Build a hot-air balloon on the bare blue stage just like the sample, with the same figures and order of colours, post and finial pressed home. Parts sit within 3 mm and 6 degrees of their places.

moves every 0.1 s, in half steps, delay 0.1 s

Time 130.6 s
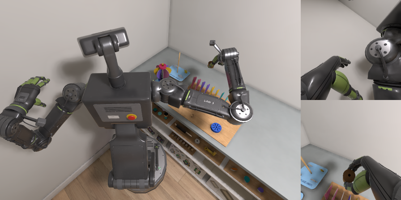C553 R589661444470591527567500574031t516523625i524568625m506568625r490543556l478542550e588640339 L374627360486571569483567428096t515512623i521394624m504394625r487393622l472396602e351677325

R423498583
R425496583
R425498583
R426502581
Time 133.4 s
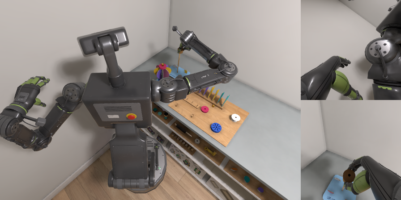C553 R547665487471592526567500574031t516523625i524568625m506568625r490543556l478542550e589635394 L373627360486571569483567428096t515512623i521394624m504394625r487393622l472396602e351677325

R498508500
R500512500
R500516502
R500526502
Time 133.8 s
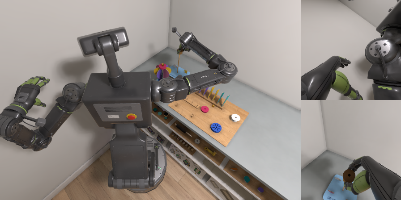C553 R547667487471592526567500574031t516523625i524568625m506568625r490543556l478542550e589635395 L374627360486571569483567428096t515512623i521394624m504394625r487393622l472396602e351677325

R500534502
R500542500
R500548500
R500556502
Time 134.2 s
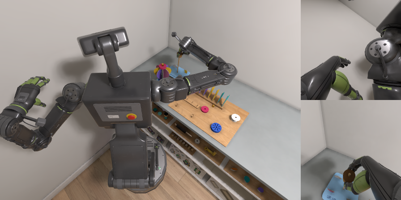C553 R547675487471592526567500574031t516523625i524568625m506568625r490543556l478542550e589637394 L374627360486571569483567428096t515512623i521394624m504394625r487393622l472396602e351677325

R500562502e500508500
R500566502e500508500
R500566502
R498566500
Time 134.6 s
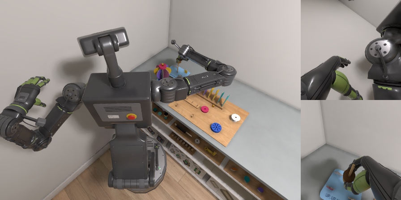C553 R547689487471592526567500574031t516523625i524568625m506568625r490543556l478542550e589639393 L374627360486571569483567428096t515512623i521394624m504394625r487393622l472396602e351677325

R500564502
R500566502
R500566502
R500560502
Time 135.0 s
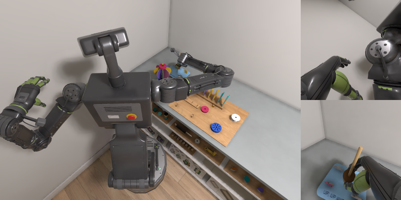C553 R547703487471592526567500574031t516523625i524568625m506568625r490543556l478542550e589643395 L374627360486571569483567428096t515512623i521394624m504394625r487393622l472396602e351677325

R500554500
R500538500
R500522500
R498510500
